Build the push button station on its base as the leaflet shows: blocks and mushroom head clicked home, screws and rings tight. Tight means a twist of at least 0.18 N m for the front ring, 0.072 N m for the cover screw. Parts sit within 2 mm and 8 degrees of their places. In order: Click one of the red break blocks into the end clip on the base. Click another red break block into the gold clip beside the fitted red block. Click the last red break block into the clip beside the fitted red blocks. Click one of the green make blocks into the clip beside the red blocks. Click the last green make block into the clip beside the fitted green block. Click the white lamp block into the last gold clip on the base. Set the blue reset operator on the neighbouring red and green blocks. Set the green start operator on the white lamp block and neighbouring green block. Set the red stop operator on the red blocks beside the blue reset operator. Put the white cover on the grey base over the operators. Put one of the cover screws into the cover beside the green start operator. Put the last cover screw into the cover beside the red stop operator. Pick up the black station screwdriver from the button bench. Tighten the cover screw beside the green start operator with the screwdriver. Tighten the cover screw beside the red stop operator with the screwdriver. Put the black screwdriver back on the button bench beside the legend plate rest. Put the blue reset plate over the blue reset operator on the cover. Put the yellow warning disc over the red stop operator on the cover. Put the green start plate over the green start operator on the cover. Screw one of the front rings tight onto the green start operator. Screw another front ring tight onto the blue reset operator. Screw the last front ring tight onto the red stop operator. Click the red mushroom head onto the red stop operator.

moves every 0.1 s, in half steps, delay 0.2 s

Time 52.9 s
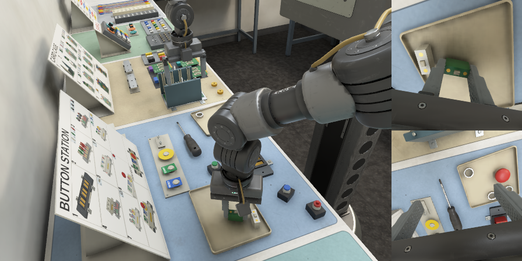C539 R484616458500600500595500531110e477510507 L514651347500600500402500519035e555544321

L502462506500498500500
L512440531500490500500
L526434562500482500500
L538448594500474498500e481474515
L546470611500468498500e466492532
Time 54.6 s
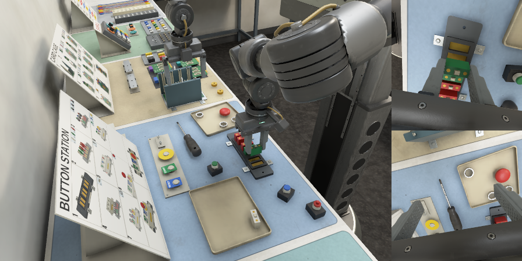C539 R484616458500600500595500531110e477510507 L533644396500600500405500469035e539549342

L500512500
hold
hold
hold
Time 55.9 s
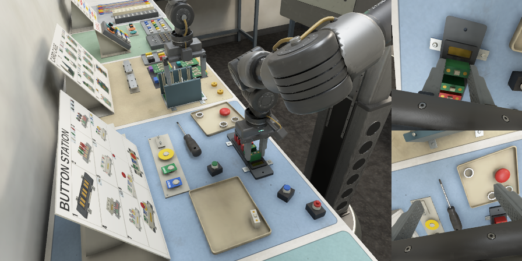C539 R484615458500600500595500531110e477510507 L533650397500600500405500469035e540554343

L500510500
L500500500
L500496500
hold
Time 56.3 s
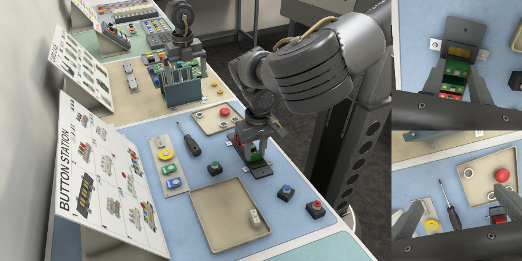C539 R484616458500600500595500531110e477511507 L533650397500600500405500469035e540554343

hold
hold
hold
L500500500
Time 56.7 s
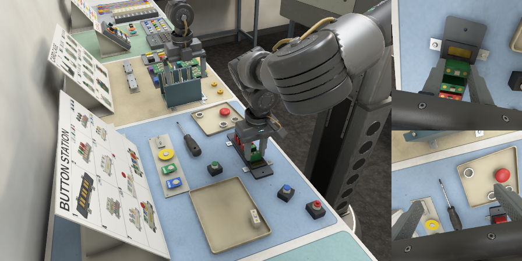C539 R484616458500600500595500531110e477510507 L533650397500600500405500469035e540554343

hold
hold
hold
L500500500500500500515
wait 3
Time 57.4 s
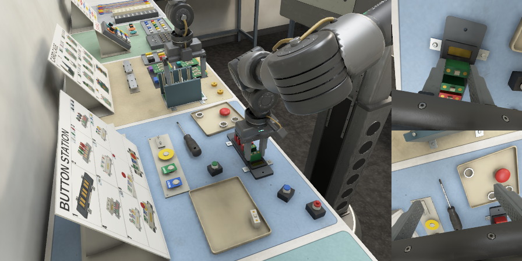C539 R484616458500600500595500531110e477510507 L533650397500600500405500469035e540554343

hold
hold
L500492500
L502472500
L499454486500490500500
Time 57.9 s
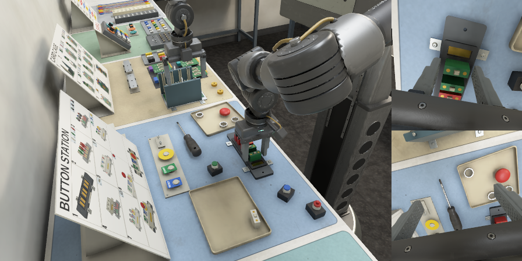C539 R484616458500600500595500531110e477510507 L533650397500600500405500469050e540554343

L493440452500464500500
L486444415500434498500e533432430
L480462387500414500500e550436416
L477482373500404500500e568460409
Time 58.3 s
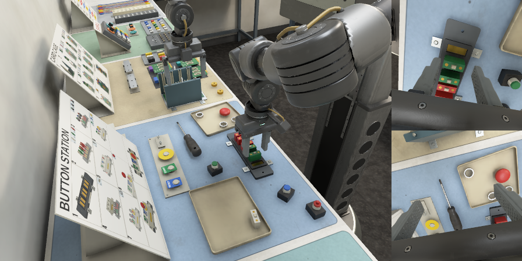C539 R484616458500600500595500531110e477510507 L533641393500600500409500459050e541548338

L479496367500398500500e580484410
L479502371500400500500e577498427
L479512373500402500500e572504439
L482520389500414500500e559518456
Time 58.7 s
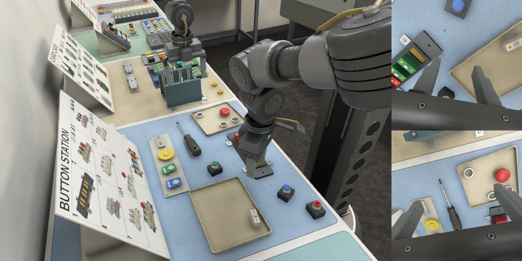C539 R484616458500600500595500531110e477511507 L529636368500600500452500412050e554539321

L487526425500442500500e540524473
L493524460500470500500
L497514484498488500500
L498504498
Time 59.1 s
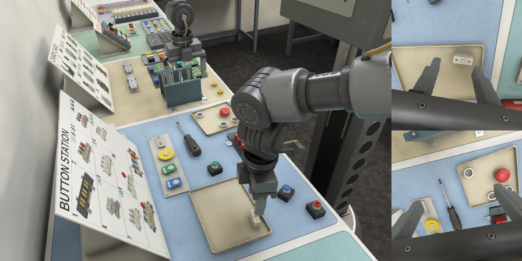C539 R484616458500600500595500531110e477511507 L525640346500600501509501400050e566541312

hold
hold
L502518500
L502536500500502500500
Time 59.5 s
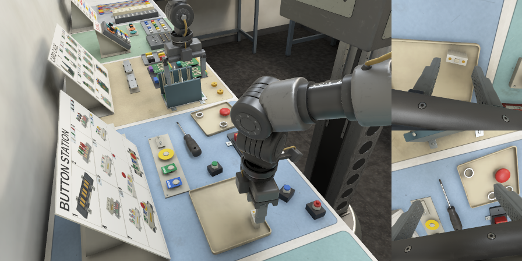C539 R484616458500600500595500531110e477510507 L525642344500600500515500401050e566543311

L502546500
L500542502
L500526502
hold
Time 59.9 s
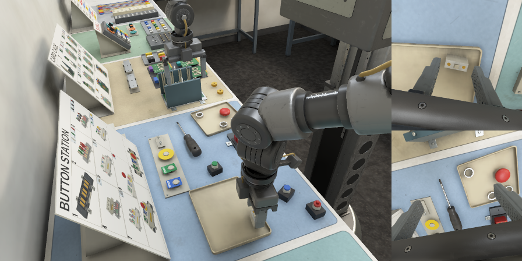C539 R484616458500600500595500531110e477511507 L525648344500600500514500401050e566547312

L500500500
L500500500500500500473
hold
hold
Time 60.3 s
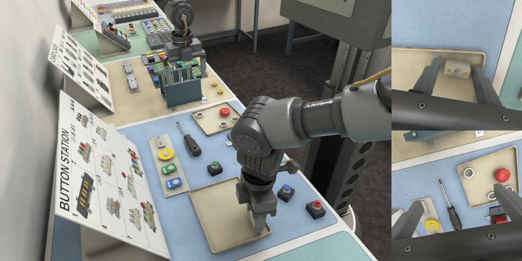C539 R484616458500600500595500531110e477511507 L525651344500600500514500401050e566549313

hold
hold
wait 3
L502482504500504502500
L503464514500512502500
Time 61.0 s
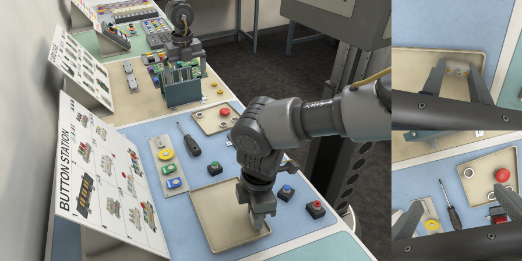C539 R484616458500600500595500531110e477511507 L525651344500600500514500401035e566549313

L509450547500540500500
L520452585500570498500e461468523
L524464613500594500500e443476542
L526482624500604498500e432486555
